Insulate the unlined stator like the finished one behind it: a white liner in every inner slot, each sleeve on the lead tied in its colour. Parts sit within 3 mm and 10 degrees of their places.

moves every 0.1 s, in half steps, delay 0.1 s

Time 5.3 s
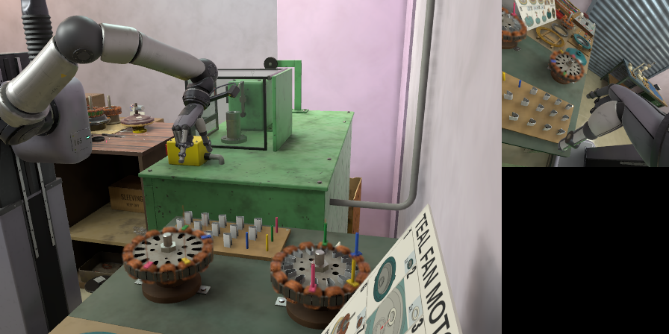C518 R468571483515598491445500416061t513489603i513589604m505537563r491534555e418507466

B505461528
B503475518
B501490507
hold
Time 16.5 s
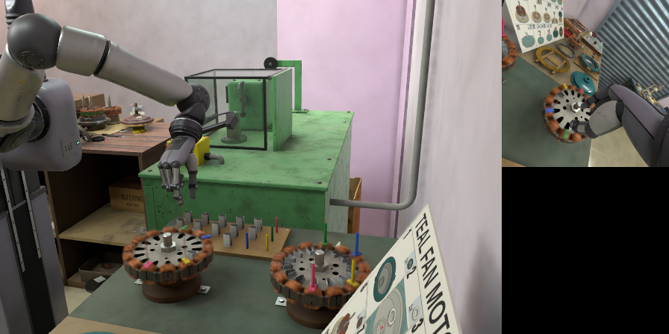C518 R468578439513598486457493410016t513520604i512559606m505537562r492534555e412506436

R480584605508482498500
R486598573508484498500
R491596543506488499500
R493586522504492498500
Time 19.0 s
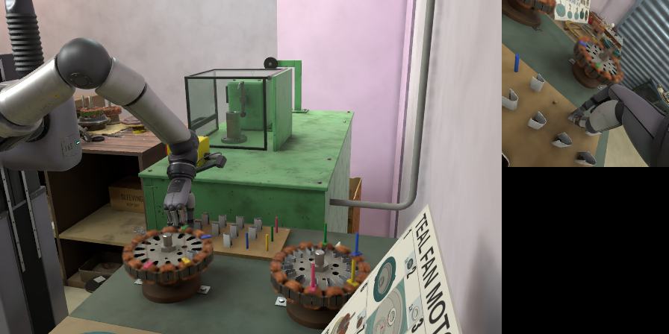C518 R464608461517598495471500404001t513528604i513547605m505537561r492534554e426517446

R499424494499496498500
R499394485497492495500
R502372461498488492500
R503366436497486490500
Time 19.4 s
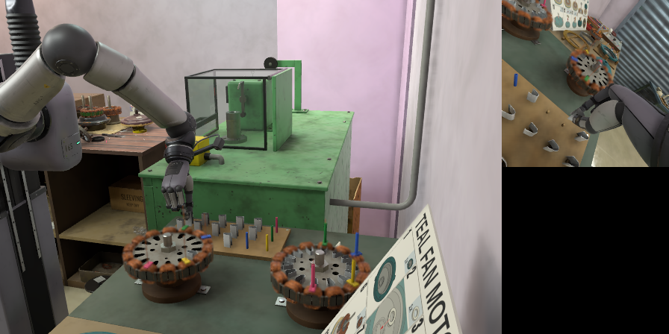C518 R465592459519598495475500403001t513528604i513547605m505537559r492534553e418508442

R506382402496484488500
R508406376497482486500
R511442359497482486500
R517476358498484488500
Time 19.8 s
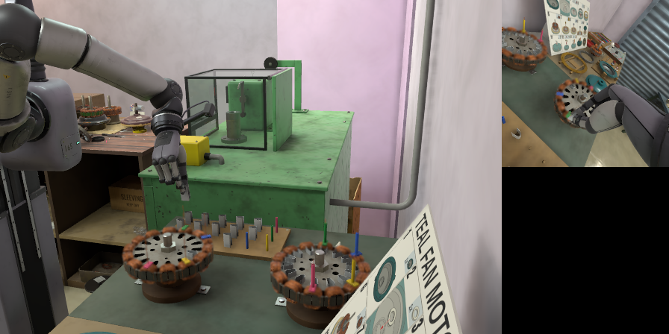C518 R466576442526596496483500401001t513528604i513547605m505537559r492534553e404502432

R520522382496486488500
R524556411497488490500
R521574449496490493500
R518572473e520536485
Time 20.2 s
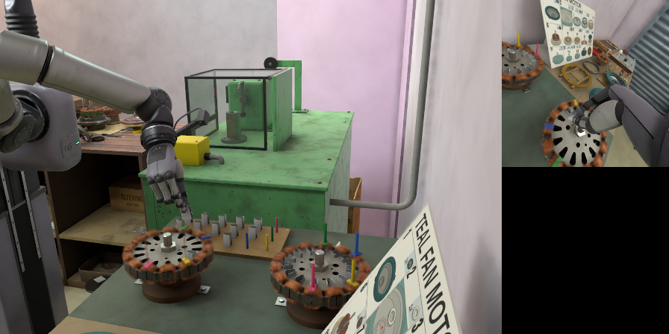C518 R470581422533594498492500400001t513528604i513547605m505537559r492534553e395509419

R512554492
R508536498
R504520503
R501510502
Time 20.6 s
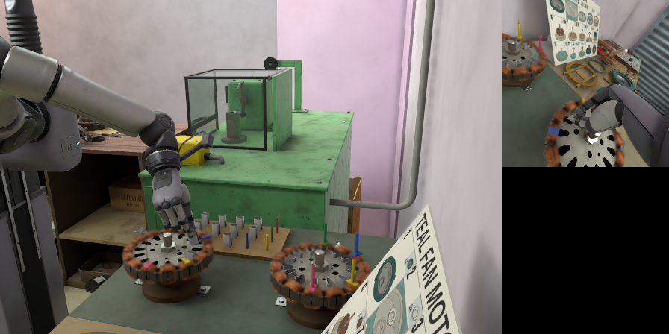C518 R472589420534594497493500400001t512528604i513547605m505537559r492534553e398513418

hold
hold
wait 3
R501502506498508496500
R502506508497514495500
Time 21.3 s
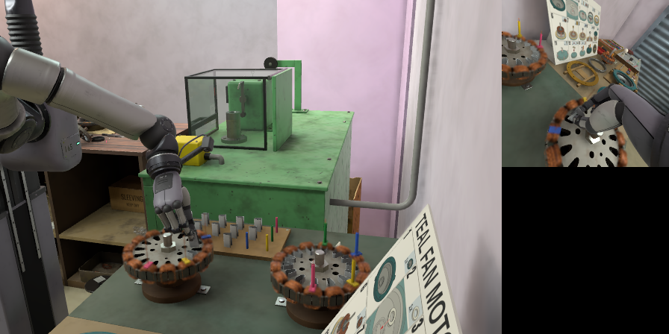C518 R472590420534594497493500400001t512528604i513547605m505537559r492534553e398513418

R502510508496514493500
R501508506497508495500
R497504504
R495502503
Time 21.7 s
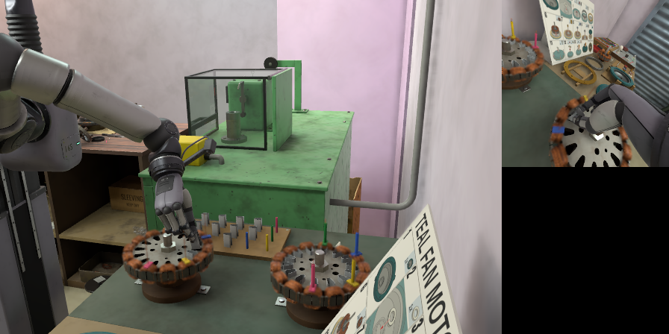C518 R472591421537593493486498401001t512528604i513547605m505537559r492534553e401513420

R498500501500500509500
R504500503500500518500
R508500503502500526500
R510500502501500529500
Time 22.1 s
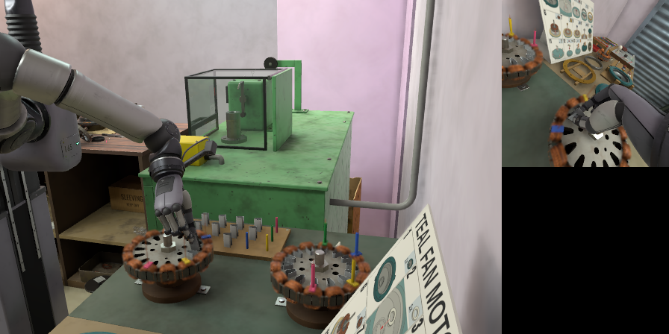C518 R472592421533594493486498401001t513528604i513547605m505537559r492534553e402513421

R510500502501500524500
R508500503502500517500
R504500503500500509500
hold
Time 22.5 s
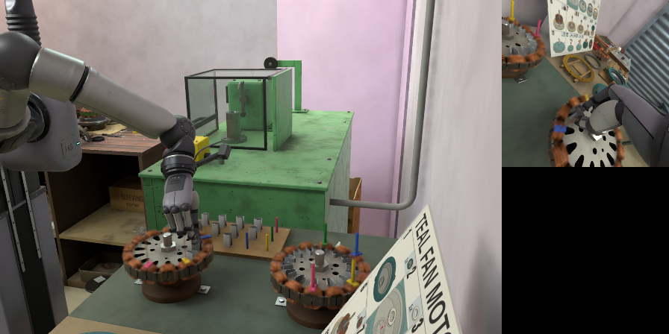C518 R474592421518598494486497401001t512528604i513547605m505537559r492534553e407514424

hold
hold
R498500501
R500504500
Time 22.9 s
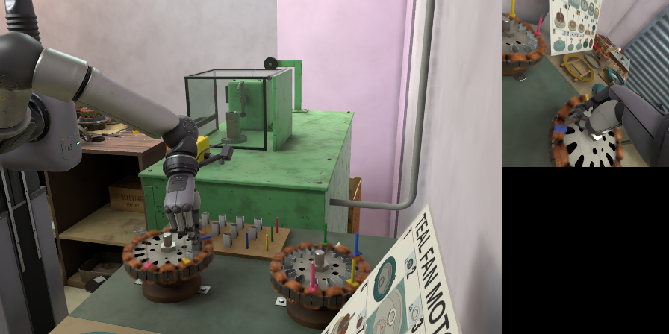C518 R474592421517598494487496401001t512528604i513547605m505537559r492534553e407514424

R500510500
R501512502
R499512503
hold
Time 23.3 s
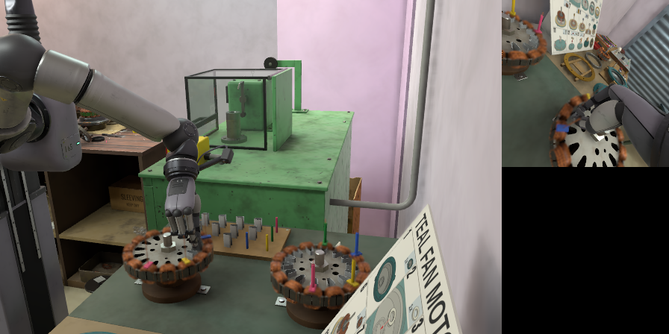C518 R474594421517598494487496401001t512528604i513547605m505537559r492534553e408514424

hold
hold
R498500501t501503500
Rt500501500i500499500
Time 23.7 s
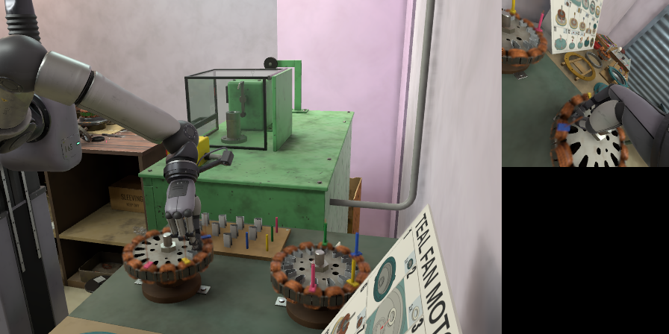C518 R474595421517598494487496401001t512528604i513547605m505537559r492534553e408515424

Rt500499500i500501500
R499500503t500498500i500502500
Rt500497500i500503500
R499496503t500496500i499504500
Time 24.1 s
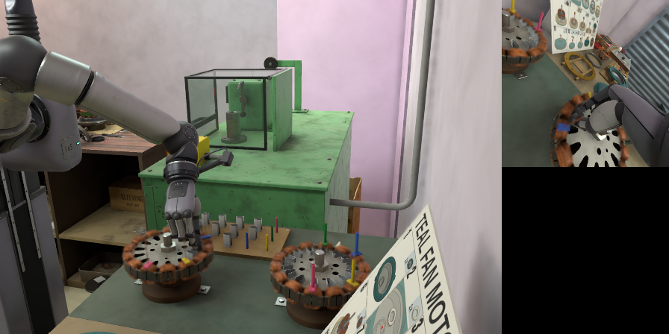C518 R474595421517598494487496401004t512527605i513549605m505537559r492534553e408515424

R499480503t500493500i499510500m500500501r500500501
R499458503t500495500m500500502r500500502
R500424504
R504396512500502500500r500500502
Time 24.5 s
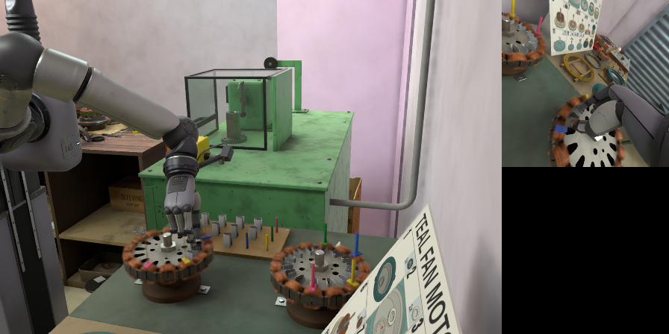C518 R474592421517598494487496401014t512521605i513557605m506537561r492534554e407514424

R511386539502506499500m500500501
R522400569503508501500
R533460600503512501500
R539526615503512501500
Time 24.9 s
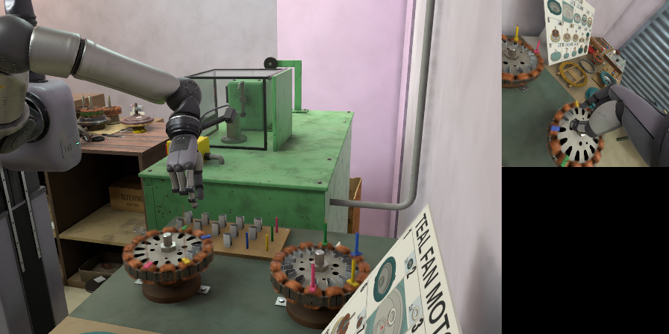C518 R477573430517598495482498402015t512520605i513559605m506537562r492534555e407506430

R540580617503514501500
R535600608502512499500
R527604587502512499500
R520598569502508499500
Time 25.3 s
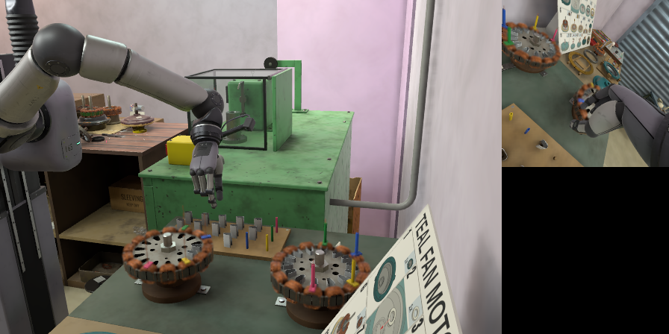C518 R483588449517598494475499403015t512520605i513559605m506537562r492534555e422513443

R512586545502506499500
R507574528502504499500
R503554514
R501536506
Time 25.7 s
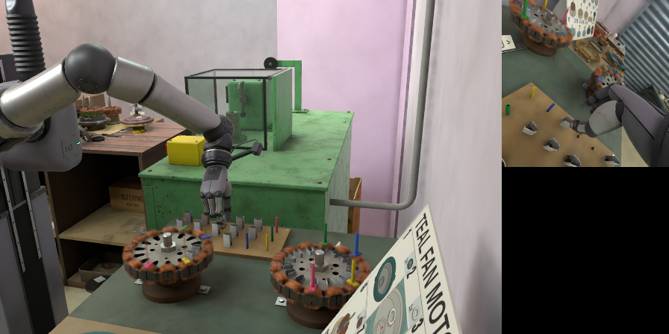C518 R485602455516599495472499404015t512520605i513559605m506537562r492534555e429521448

R499518503
R498508501
hold
hold
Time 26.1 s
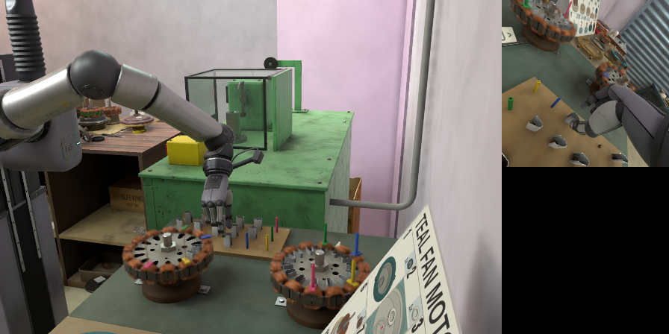C518 R485605455517598495472500404015t512520605i513559605m506537562r492534555e430522449

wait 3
R499510503t500506500i500494500
R499520503
R499524503i500494500
R499516503t500505500i501494500
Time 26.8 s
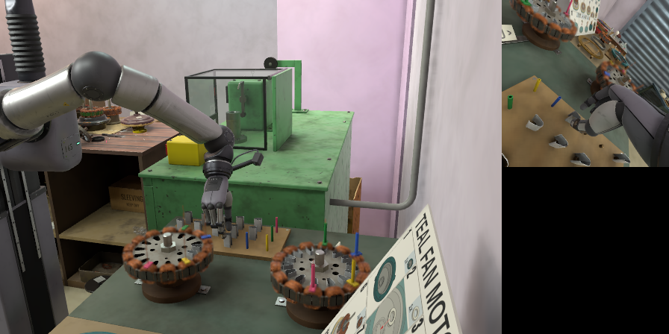C518 R485607455516598495472500404010t512524605i513555606m506537562r492534555e430523449

Rt500505500i501494500
R498502501i501494500
Rt500505500i500494500
Rt500502499i500497499
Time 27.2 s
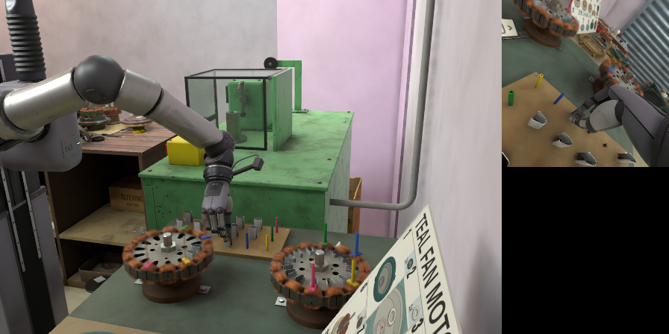C518 R485609455517598495472500404002t512529605i513549606m506537562r492534555e431524449

Rt501503498i501496498m500500499r500500499
R498496501t501503499m500500498r500500498
R498478501500498500500i501497499
R496454500499496498500i500498499m500500498r500501498
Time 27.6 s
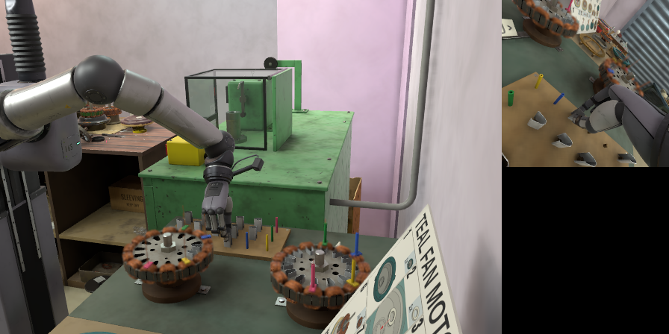C518 R485609455517598495472500404001t513528604i514548605m506537561r492534555e431524449

R490420489500486496500
R481392472498474492500
R465378441499458489500
R450378416500446487500
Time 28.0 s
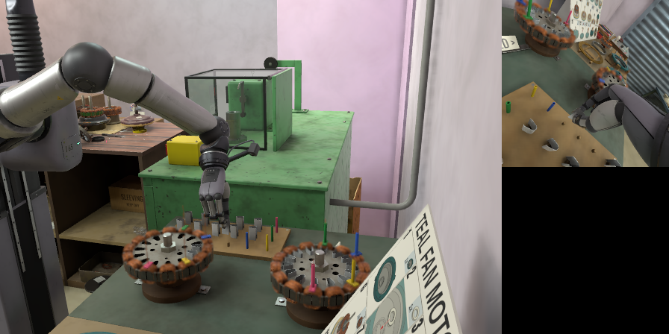C518 R484595452520598496481500402001t513529605i513548605m506537559r492535553e421513442

R437392395499440485500
R433416388501440484500
R442466397502446486500
R460516415503454489500
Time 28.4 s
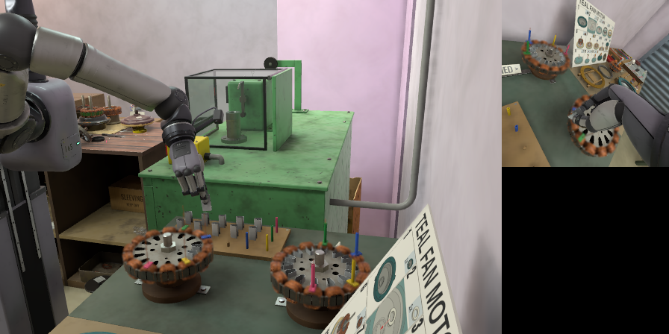C518 R475579436528596503512500401001t513529605i513548605m506537559r492535553e400506425

R482554448501464493500
R499566476500476496500
R504556495500486496500
R505540502
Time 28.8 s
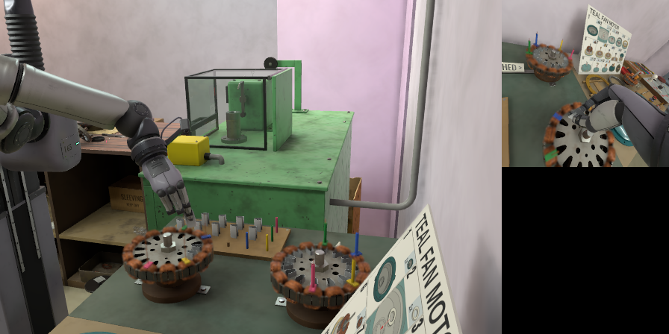C518 R471584425531594512535500406001t513529605i513548605m506537559r492535553e386515412

R504522503
R501512502500500500500
R501504502
hold
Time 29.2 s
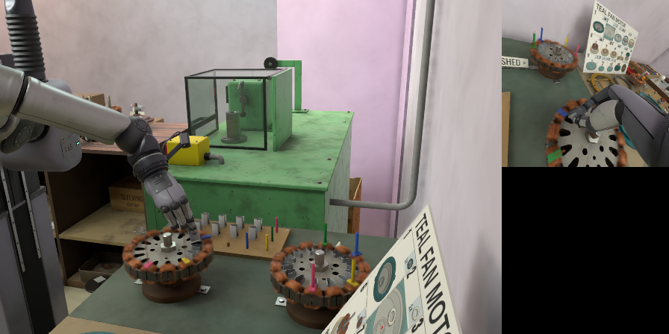C518 R472590425532594513537500407001t513529605i513548605m506537559r492535553e387517411

Rt499503499
hold
hold
R500504504505502502500
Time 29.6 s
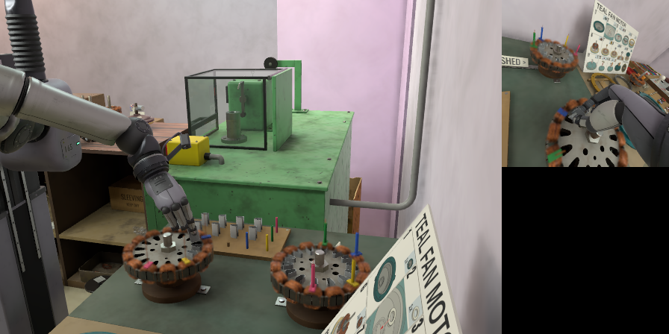C518 R472590425532594513537500407001t512529605i513548605m506537559r492535553e387517411

R501508506510504502500
R499510507510504502500
R498508505508502498500
R496504502
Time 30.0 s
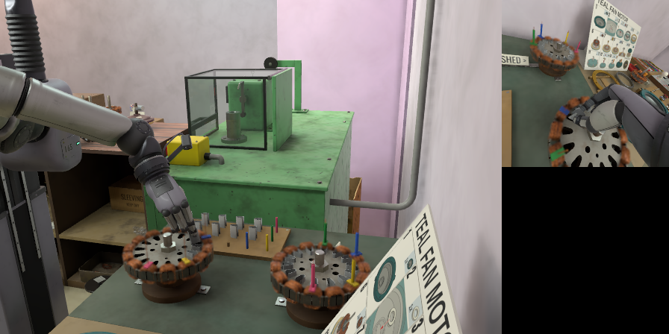C518 R472591426531594517536505407001t512529605i513548605m506537559r492535553e387518411

R496502500500500500500
R500500500495500507500
R505500504491500518500
R510500506490500523500
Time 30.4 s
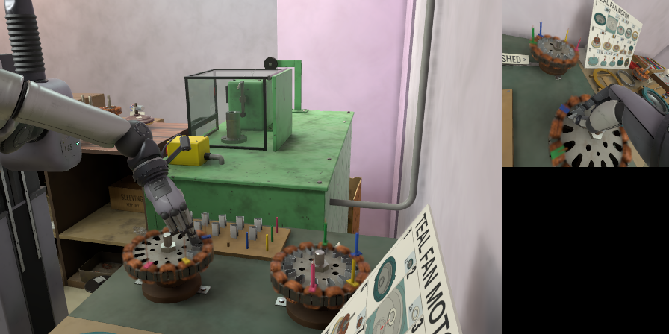C518 R471592426530594516536505407001t512529605i513548605m506537559r492535553e389517412

R511500508489500526500
R507500505491500522500
R507500505495500516500
R502500504497500508500t501503499
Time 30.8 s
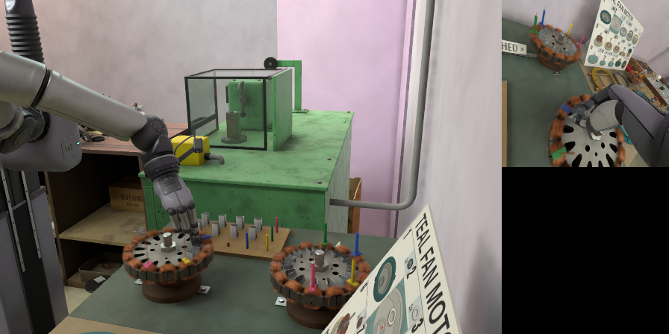C518 R472592426516598511535505406001t512529605i513548605m506537559r492535553e396513417

hold
R499498503
hold
hold
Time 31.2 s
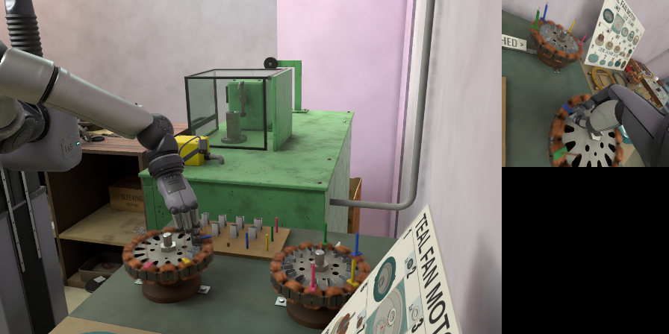C518 R473593426514598510535505406001t512529604i513548605m506537559r492535553e397513417

R501500502
R501506502
R501510502
R501512502
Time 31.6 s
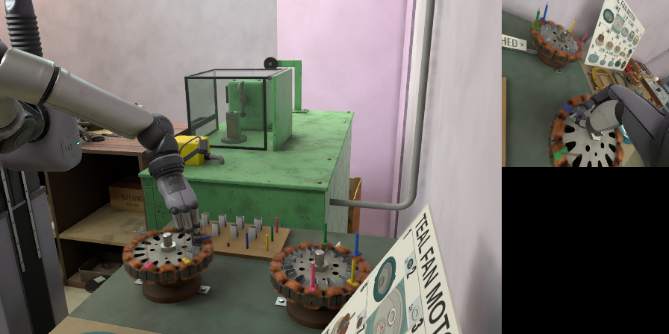C518 R473593427514598510535505406001t512529604i513548605m506537559r492535553e397513417

R498510501
R498506501
hold
hold
